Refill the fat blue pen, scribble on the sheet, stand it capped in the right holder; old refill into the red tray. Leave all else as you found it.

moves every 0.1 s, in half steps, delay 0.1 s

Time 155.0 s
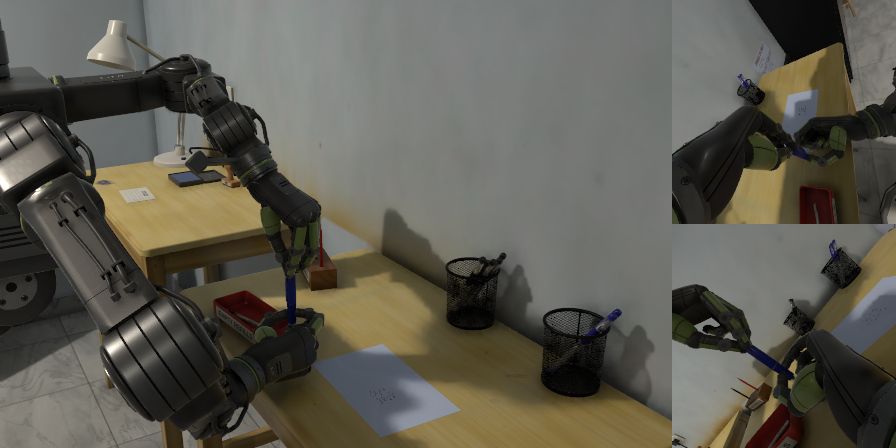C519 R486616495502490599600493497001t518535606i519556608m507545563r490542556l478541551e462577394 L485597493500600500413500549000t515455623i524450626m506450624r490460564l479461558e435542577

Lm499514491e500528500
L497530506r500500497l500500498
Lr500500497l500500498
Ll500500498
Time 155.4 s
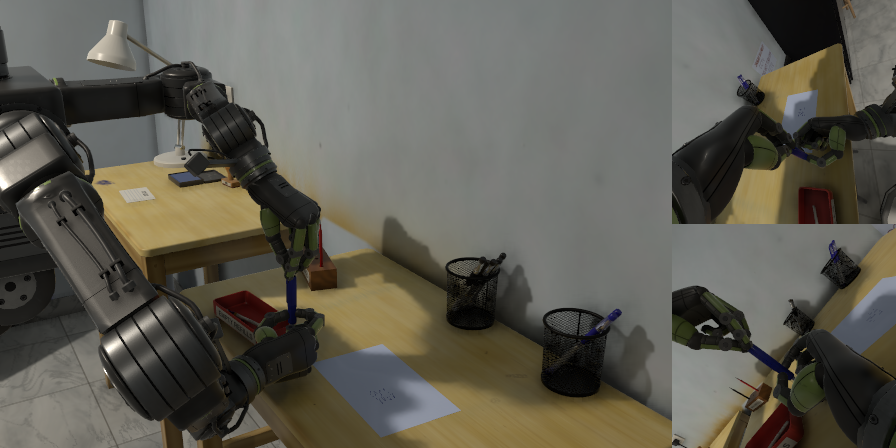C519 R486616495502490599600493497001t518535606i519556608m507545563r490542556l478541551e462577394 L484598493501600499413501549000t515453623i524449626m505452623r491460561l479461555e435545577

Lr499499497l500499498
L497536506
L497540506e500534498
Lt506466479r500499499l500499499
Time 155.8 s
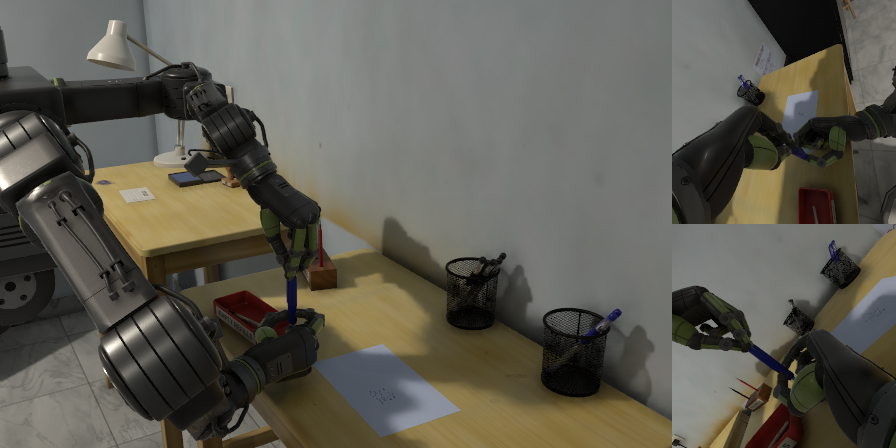C519 R486616495503490599600493497001t518535606i519556608m507545563r490542556l478541551e462577394 L485598493501600499413501549000t515453623i525449626m506452623r490459557l479460552e435545577

hold
hold
L499526508r500498499l500499499
L497510508
L499496506
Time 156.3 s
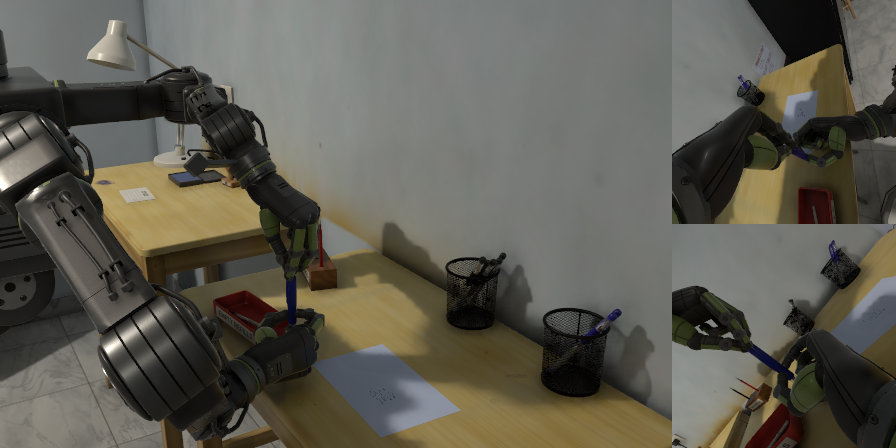C519 R486616495502490599600493497001t518535606i519556608m507545563r490542556l478541551e462577394 L484598493501600499413501549000t515453623i525449626m506452623r490458556l478459551e435547577

L500484504
L498482502
Lt504473485i495514493m499510494
L496496500t504474486
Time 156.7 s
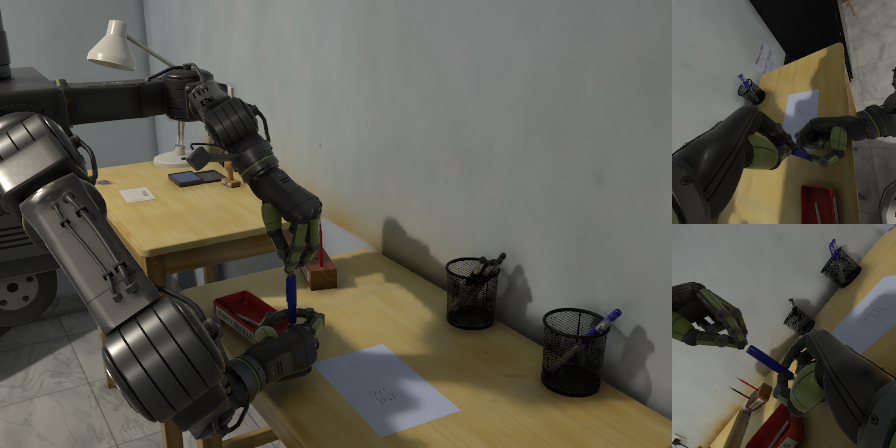C519 R486616495502490599600493497001t518535606i519556608m507545563r490542556l478541551e462577394 L485596494500600501413499549000t515453623i524451625m506452623r490457556l478458551e435546577

Lt504471484i494515493m499512494
Lt503470482m497513492l500500501
Ri505479483r500501499 Lt503470483m498513493
Lt504471483r500500501
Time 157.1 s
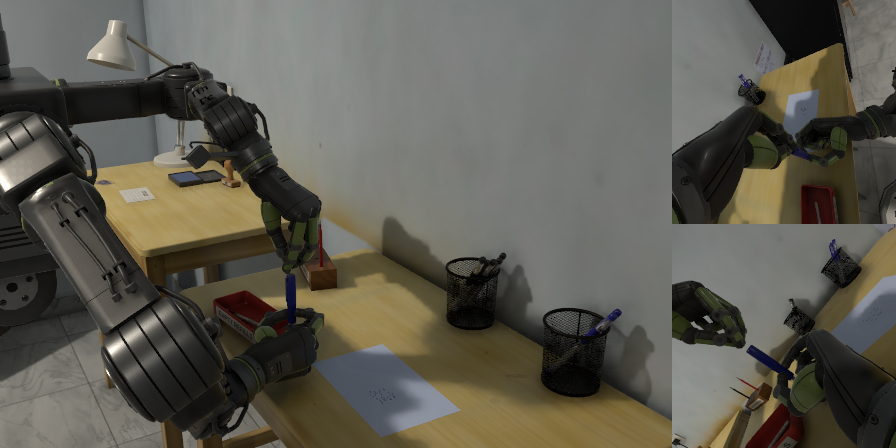C519 R486616495502490599600493497001t518535606i519556608m507545563r490542556l478541551e462577394 L485596493499600501413499549000t516453623i525452625m506451623r490457556l478458551e435545577

hold
Lt503478487i496510495m500508495r500501501l501501501
L498496500t500497496i499499499m500497499r500502503l501502503
L498494502t498517502i500486502m501485503r500502507l501502506
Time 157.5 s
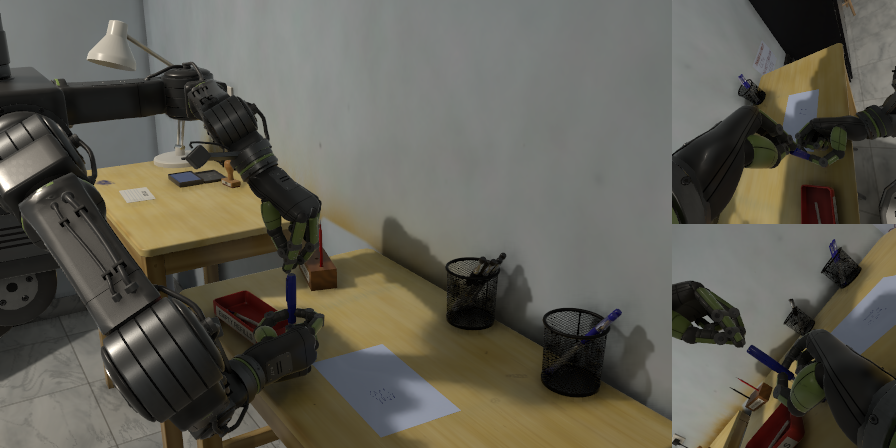C519 R486616495502490599600493497001t518535606i519556608m507545563r490543556l478541551e462577394 L485596493500600501413499549000t516448621i526453624m505453622r490457557l478458552e435545577

L498494502t497525504i500483502m500482504r500501505l500501504
Li501485502
L496496500i500492501m500492502r500500502l500500502
Li499497500m501498500
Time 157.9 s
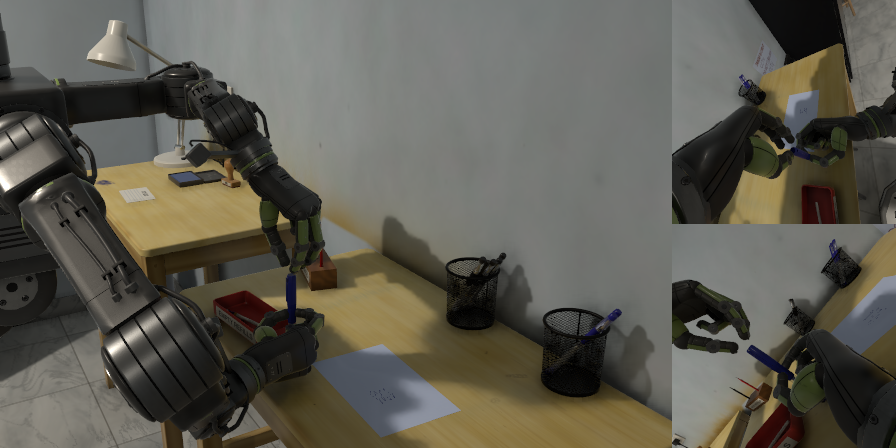C519 R486616495502490599600493497001t518535606i519556608m507545563r490543556l478541551e462577394 L485595494499600501413499549014t514467623i526438626m505437625r490459563l478460557e435545577

Lt501501500r500500502
L498498502r500500502l500500501
L500506502500500502500t501502501i499498500m500498500
L502516502499500506500t501501501m500498500
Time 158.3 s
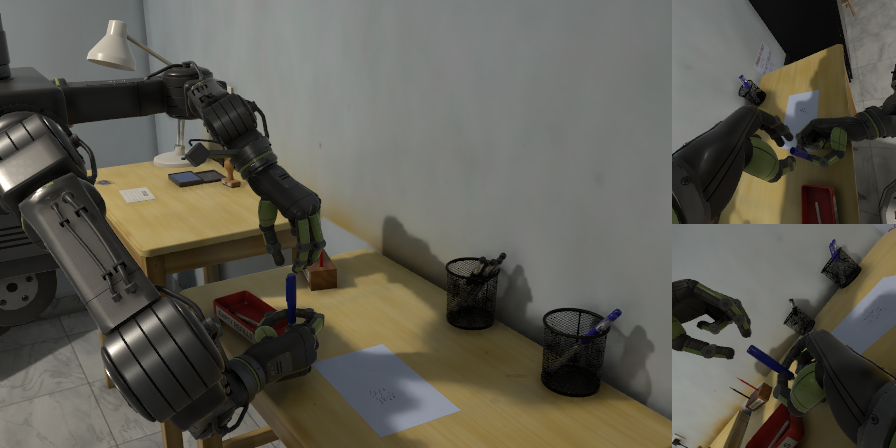C519 R486616495502490599600493497001t518535606i519556608m507545563r490543556l478541551e462577394 L485595493499600501413499549021t514471624i525435626m506435626r490459565l478460559e435545577

L500522500499500506500l501500501
L498522500i499500499
L498520502
L496520502
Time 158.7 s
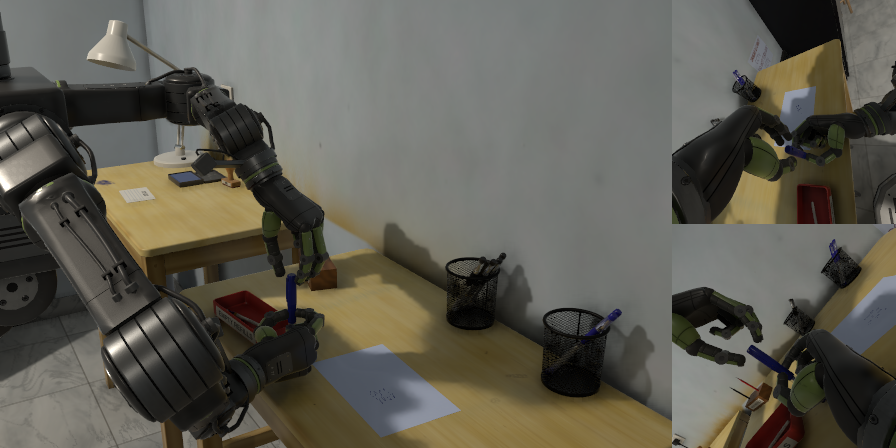C519 R486616495502490599600493497001t518535606i519556608m507545563r490543556l478541551e462577394 L485600493496600500413496549024t515473625i524434626m506433626r490459566l479460559e435548576

L496516502
hold
hold
Lt500498500m500502500
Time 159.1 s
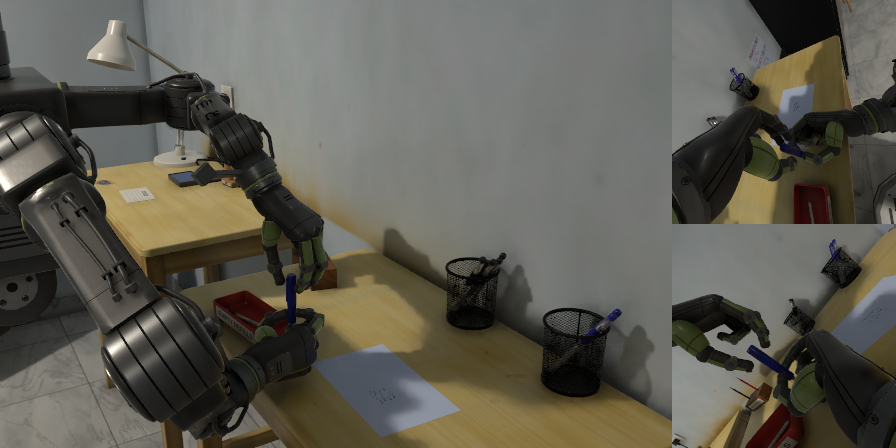C519 R486616495502490599600493497001t518535606i519556608m507545563r490543556l478541551e462577394 L485603493496600500413496549024t515473625i523434625m506433626r490459566l479460560e435550577

Lt500494500i500504501m500506500
hold
Lt500494500i500505500m500506500
Lt500495500i500507500m500506500
Lt500497499i500504499m500502499
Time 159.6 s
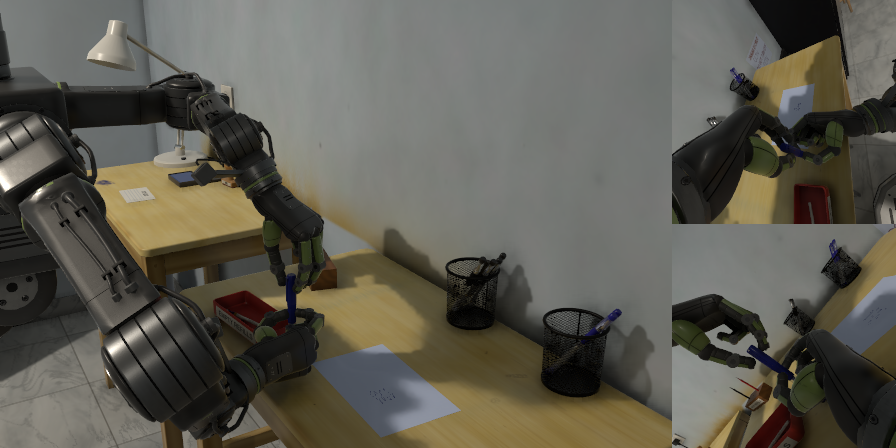C519 R486616495502490599600493497001t518535606i519556608m507545563r490543556l478541551e462577394 L485603493496600500413496549013t515467625i523438626m506439626r490459566l479460560e435550577

L498496500t501492497i500505498m500503498r500500498l500500499
L498494500t502486495i499506497m500505497r500500497l500500497
L498492502t502484494i499508497m500507497
L498490502r500500497
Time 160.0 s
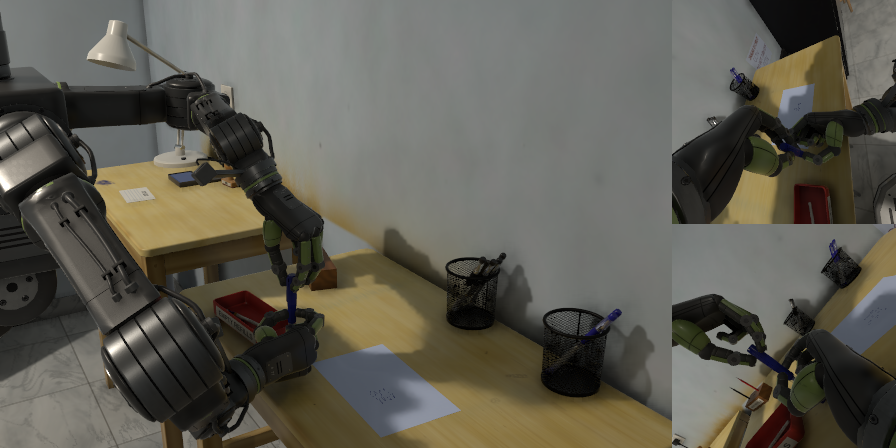C519 R486616495502490599600493497001t518535606i519556608m507545563r490543556l478541551e462577394 L485603493496600500413496549007t515463624i524442625m506442625r490459564l479460558e435550576

L498490500t501486495m500507497r500500497l501499498
Ll501499498
L498492500r500500497l501499498
Ll500500498
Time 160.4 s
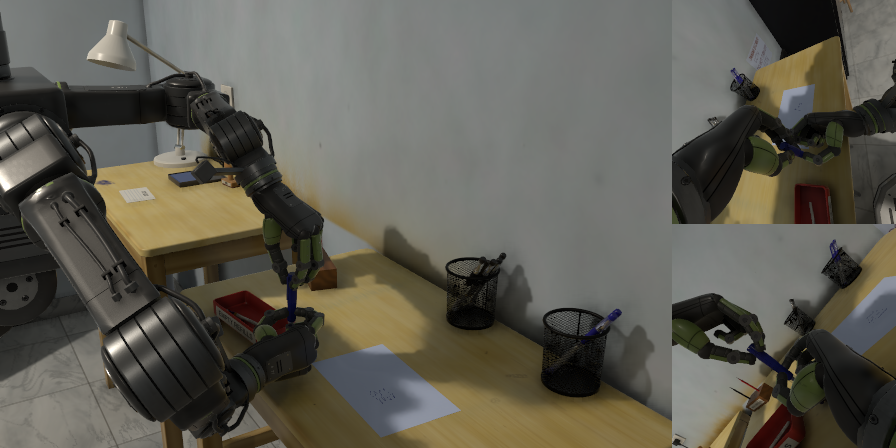C519 R486615495502490599600493497001t519535606i519556608m507545563r490543556l478541551e462577394 L485602493496600500413496549005t515462623i524442625m506443625r490459561l479460555e435549577

Lm499508496r499500497l500500498
Rt500515491i504483488
Rt499505497i501494496 Lr500499498l500500498
R496502498t500499500i500501500
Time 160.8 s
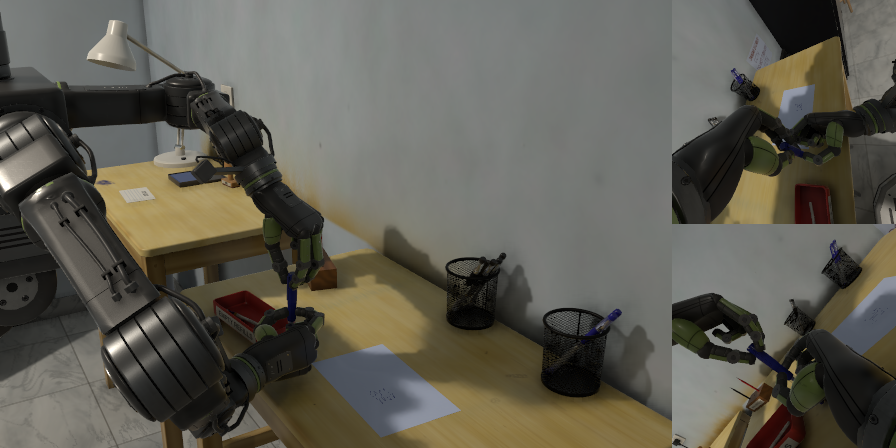C519 R486615495502490599600493497001t520535606i519556608m507545563r490543556l478541551e462577394 L485602493496600500413496549005t515462623i524442625m506443625r490459558l479459553e435549577

R496502496t500497500i500503500
R497500492t500495500i499505500 Li498507498r499499499l500499499
R498492476t498483501i498519499m500499505r500498504l500500503 L498498502
R496484457t497486501i498517499m500498507l500499503
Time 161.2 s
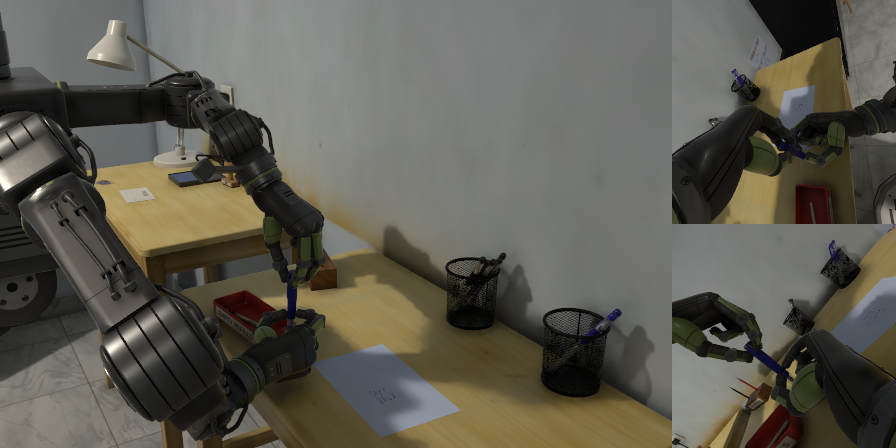C519 R486616494502490599600493497005t520532606i518559608m507545563r490543556l478541551e462576393 L485601493496600500413497549004t515462623i524443625m505443624r490458557l479459552e435549577

R497480447t498491501i499512499m500499508r500498507l501498506
R497476445t498499499m500500506l500499503 L496490500
R497468447m500500505r500500504 L498452502
R497460447r500500502l500500502 L498408502e500444498
